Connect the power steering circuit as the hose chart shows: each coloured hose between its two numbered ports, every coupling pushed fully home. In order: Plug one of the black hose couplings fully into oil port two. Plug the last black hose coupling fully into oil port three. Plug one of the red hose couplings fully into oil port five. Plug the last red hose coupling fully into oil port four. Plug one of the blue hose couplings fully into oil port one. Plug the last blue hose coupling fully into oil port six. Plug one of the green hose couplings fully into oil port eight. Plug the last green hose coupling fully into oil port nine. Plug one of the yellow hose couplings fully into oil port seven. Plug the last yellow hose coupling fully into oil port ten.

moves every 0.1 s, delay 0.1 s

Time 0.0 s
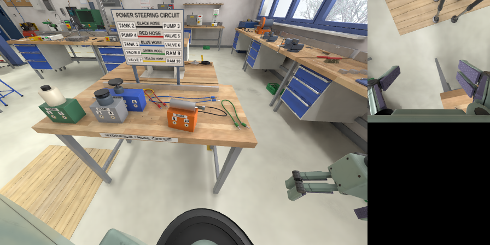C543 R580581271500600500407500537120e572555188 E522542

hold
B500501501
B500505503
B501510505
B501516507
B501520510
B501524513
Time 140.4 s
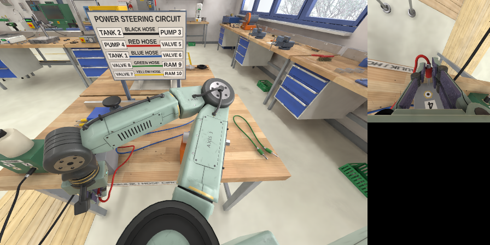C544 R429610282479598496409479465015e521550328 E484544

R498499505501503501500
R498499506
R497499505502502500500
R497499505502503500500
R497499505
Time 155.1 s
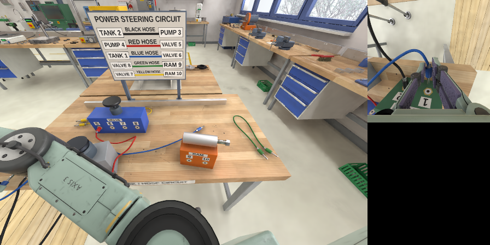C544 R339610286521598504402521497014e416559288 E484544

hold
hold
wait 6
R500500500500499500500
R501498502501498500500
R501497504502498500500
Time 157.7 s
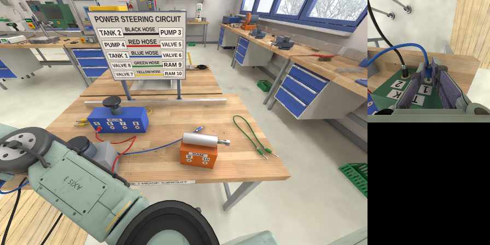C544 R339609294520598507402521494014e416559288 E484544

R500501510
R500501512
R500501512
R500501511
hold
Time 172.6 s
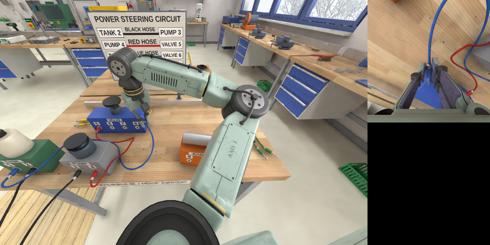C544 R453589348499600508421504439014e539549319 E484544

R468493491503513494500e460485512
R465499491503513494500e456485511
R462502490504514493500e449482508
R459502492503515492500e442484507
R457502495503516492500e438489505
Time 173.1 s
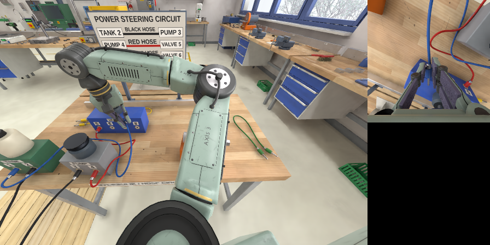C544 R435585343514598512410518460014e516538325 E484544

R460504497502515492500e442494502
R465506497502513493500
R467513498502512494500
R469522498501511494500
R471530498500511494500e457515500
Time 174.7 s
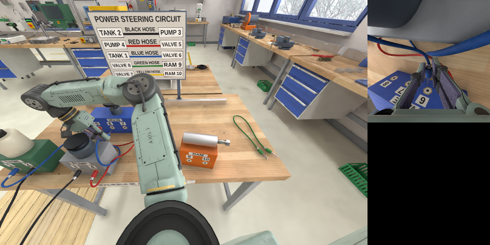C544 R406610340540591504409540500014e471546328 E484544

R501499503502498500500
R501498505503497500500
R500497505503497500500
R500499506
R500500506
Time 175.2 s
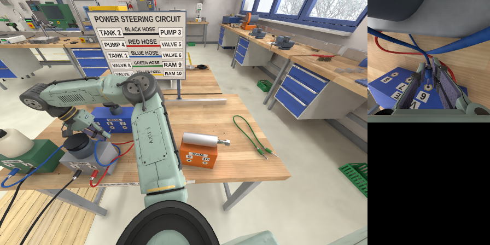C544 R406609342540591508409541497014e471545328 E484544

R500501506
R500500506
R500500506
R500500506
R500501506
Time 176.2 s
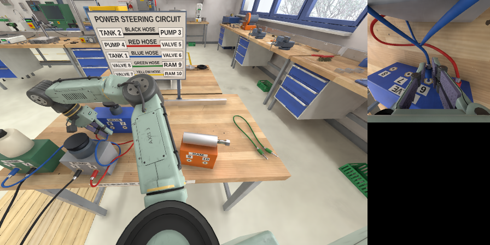C544 R407609348540591508409541497014e471547328 E484544

R500500509e499498499
R500501511e499498499
R500501512e499500500
R500500513
R500500512
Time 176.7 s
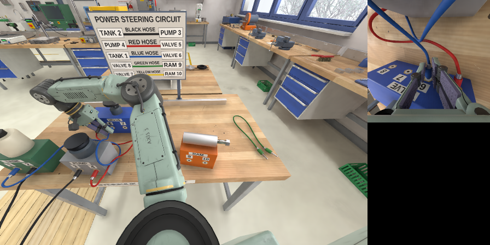C544 R407609351541591507409541497014e470547328 E484544

R500500510
hold
hold
R500500505
R500500502502500501518
R500500501
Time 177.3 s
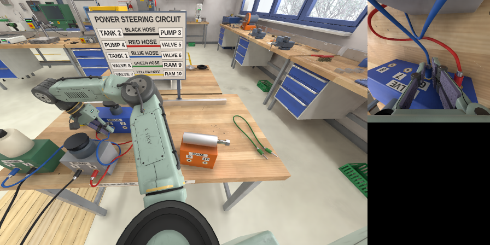C544 R407609351540591507409541497014e470547328 E484544

hold
hold
hold
hold
R499498500
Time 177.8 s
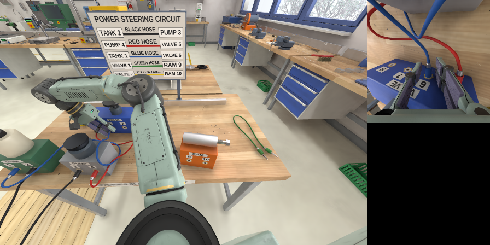C544 R407609352540591508408540498032e470547328 E484544

R495489497
R492478493500500501500
R499473490500501506500e512483497
R510473490500503513500e537479500
R527477491500505520500e568482504
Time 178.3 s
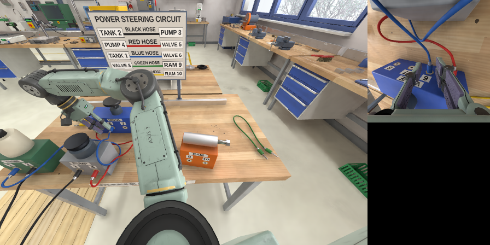C544 R406600348534594508406534499032e472543327 E484544

R540484492500507524500e589499507
R549488495500511522500e592508502
R552492498500515515500e579517497
R555496502500519508500e564519494
R559500506499521503500e556512488
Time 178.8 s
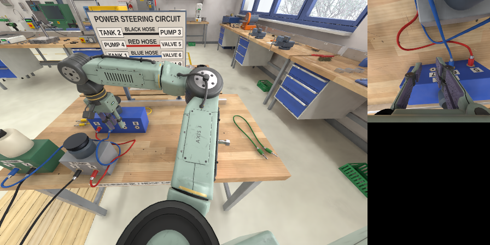C544 R428592346502600508402500518032e512542327 E484544

R559501508499521500500e549503482
R559501507499522499500e546500478
R559500507499522499500e544500475
R558500507499522499500e542501473
R559501507499522499500e539501471
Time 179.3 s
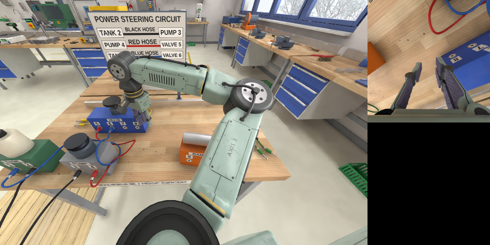C544 R460592350503600506417499555032e540545317 E484544

R557501506499522500500e536501470
R558501505500523500500e534501468
R559501503500525499500e531500467
R557501501500526499500e527500467
R557502500500527499500e525500466
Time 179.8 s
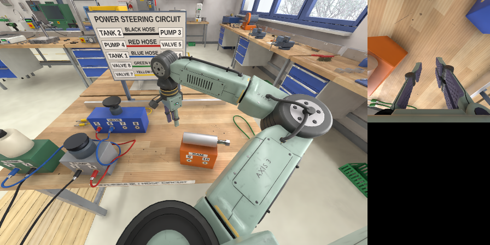C544 R491593352505600504448499585032e560546300 E484544

R558502499500528500500e523500464
R558502498499529500500e520500465
R559502498499529499500e517500467
R558502498500529499500e514500469
R557502498500529499500e512499470
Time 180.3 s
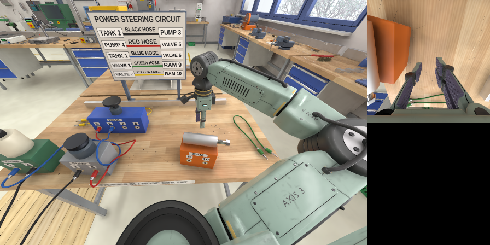C544 R522594351506600500499500600032e572546281 E484544

R557502497500528500500e509499473
R558502497500529500500e508500475
R556502497500528499500e506500479
R555504494499526499500e505501480
R554505490500525499500e505502479
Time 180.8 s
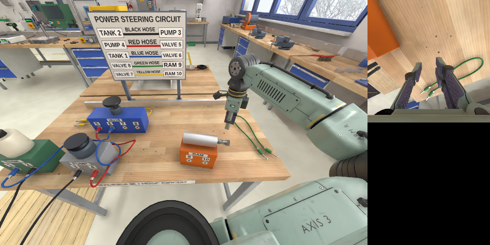C544 R553595350505600497550500587032e577547267 E484544

R553506485500524499500e504498476
R550507482500522500500e502494476
R547508479500520500500
R547508478500519499500
R547508477500519499500
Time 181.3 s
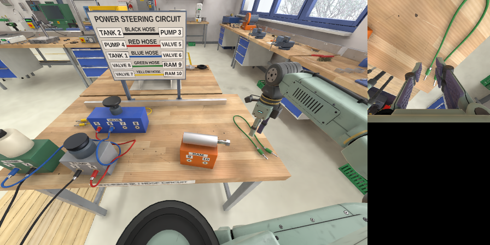C544 R581599340503600494581501558032e579546255 E484544

R542509479500517499500
R529512486500512499500
R512514495500505500500e501503496
R504511498500502500500e500500498
Re500500498
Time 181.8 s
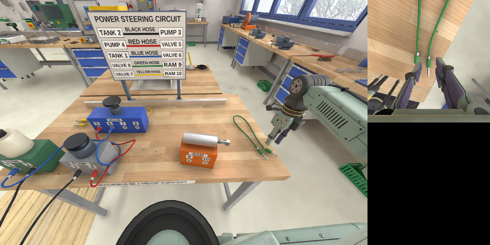C544 R596605333502600494592501539032e580550247 E484544

R500501500
hold
hold
hold
R500507500
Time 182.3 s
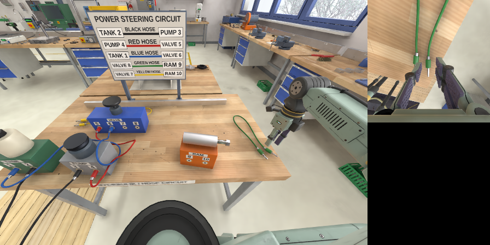C544 R596606333502600494592500539032e581550247 E484544

R500514500
R500518500
R500518500
R500517500500501499500
R500514500
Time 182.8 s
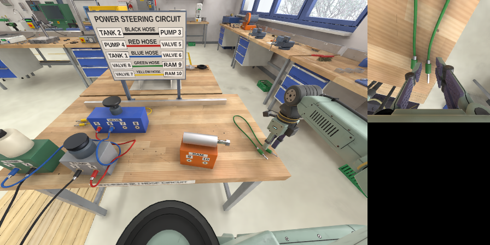C544 R596613333502600494592500539032e582554247 E484544

R500509500
hold
hold
R500499500500500500482
hold
hold
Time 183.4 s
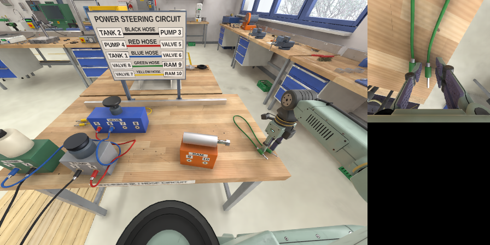C544 R596616333503600494592500538032e582555247 E484544

hold
hold
hold
R500501500
R501504499
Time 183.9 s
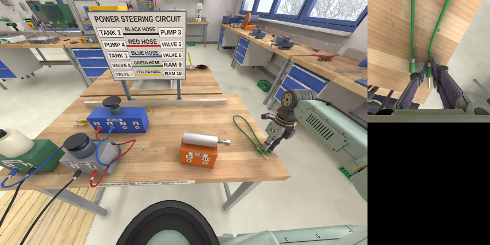C544 R596616333503600494592500538016e582555247 E484544

R501506498
R501506498
hold
hold
R501502500500500500492
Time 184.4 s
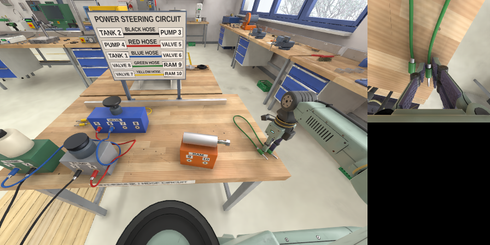C544 R597618332503600494592500538016e582556246 E484544

R501502500500500500492
R501502500500500500492
hold
hold
hold
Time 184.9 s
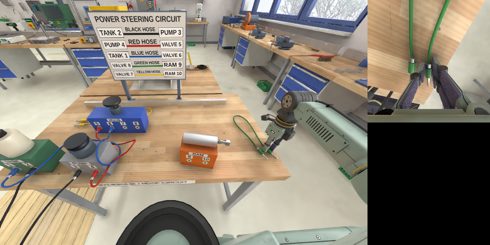C544 R597618332503600494592500538015e582556246 E484544

R500491503
R498479507499499500500e496486507
R495469514500496500500
R493467521500493500500
R492467530500489500500
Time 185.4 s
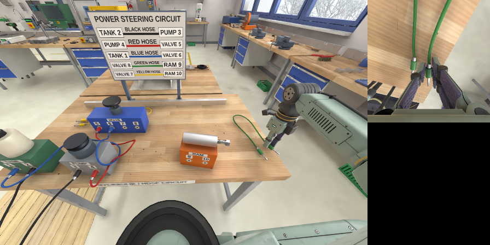C544 R596610335503600494591500540015e581552250 E484544

R491469536499485500500
R490470538500483500500e489487539
R489471538500482499500
R486474537501476499500
R483478536501470500500
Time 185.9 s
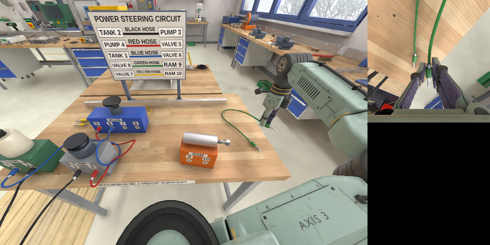C544 R591593354504600494577501564015e576546269 E484544

R482484532500467500500
R481489528500466500500e489498524
R480493524500464500500e490497519
R481495521500464500500
R481497519501465500500
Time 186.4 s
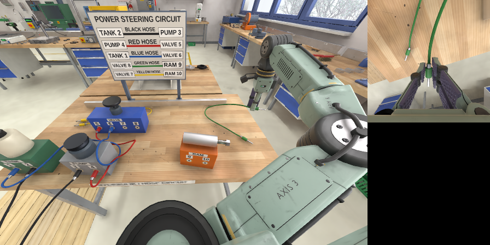C544 R581585370507600497526501597015e570545284 E484544

R480498518501465500500
R478498517500464500500e494502512
R477499515500464500500e494501511
R475500513500464500500e495501510
R473501511500464501500e496503508
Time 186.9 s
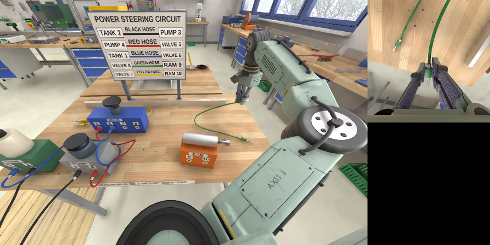C544 R570584380507600502461500592015e567546291 E484544

R471501508500464501500e498504506
R468503505500464501500e499505505
R465504501500464500500e500504504
R461505498500464500500e501506503
R459506496500464500500e501507503
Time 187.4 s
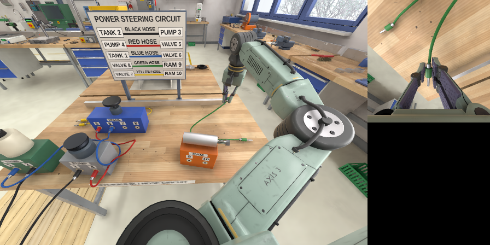C544 R553585383504600506412500547015e566548294 E484544

R459506495499465501500e499507505
R459506495499465501500e498508507
R458506494499465501500e497508508
R456506492500466501500e496507509
R454507489500468500500e495507510
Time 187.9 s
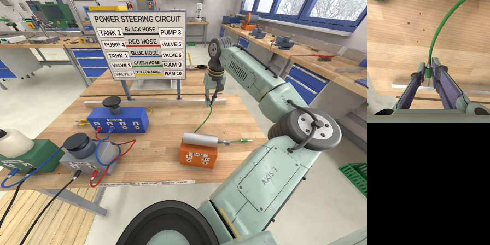C544 R531588381499600507402500482015e565552296 E484544

R454507486500474500500e495506510
R455506483499481501500e495504509
R455505479499488501500e495502507
R458505477500494500500e495500506
R458505475e494498506
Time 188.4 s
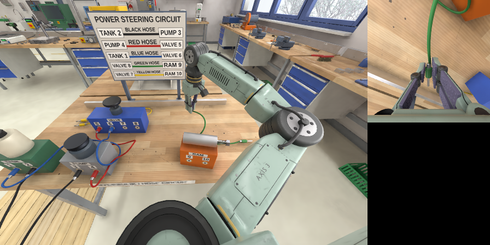C544 R506592373496600506419500442015e563555301 E484544

R458504474e493497507
R459504474499500501500e491497509
R459504474e490496510
R459504475e487495512
R458502475500502501500e484493513
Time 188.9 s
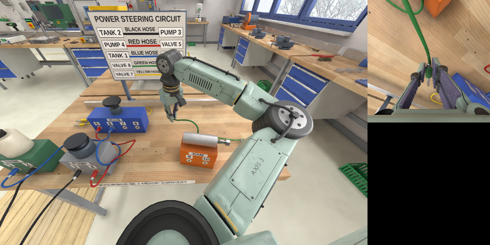C544 R484594359497600505420501440015e558553305 E484544

R460498476500506500500e481488513
R462492479499510500500e478484513
R464487482499515500500e476480512
R466484485499518500500e475477509
R469487486499518500500e476484510
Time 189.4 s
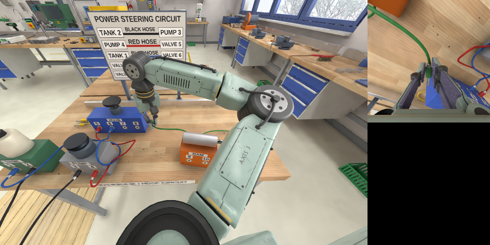C544 R463592347498600506412501452015e547545312 E484544

R473494488499517500500e478500515
R475507489499516500500e481505515
R477521490499515500500
R479530490499514501500
R481532491499512501500e487516514
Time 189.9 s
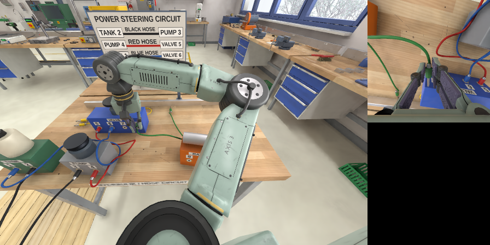C544 R448592340500600504402501481015e536542319 E484544

R483532495499511500500e487524517
R485530498500509500500
R491524503500505501500
R498515507500502501500
R500508507
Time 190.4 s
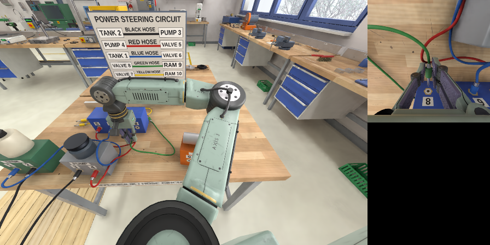C544 R440609338501600503400501499015e529551325 E484544

R500504504
hold
hold
hold
hold
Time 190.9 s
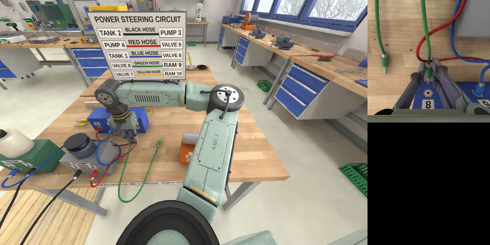C544 R440611340500600503400500499015e529553326 E484544

hold
R500498501
R500496503499499499500
R501495504498498499500
R501496504
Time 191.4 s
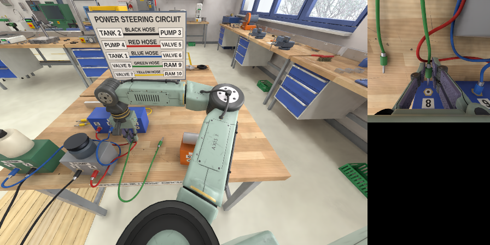C544 R440610341500600503400500499015e529553326 E484544

R501496504499499500500
R500497504
R500499505
R500500506
R500500506
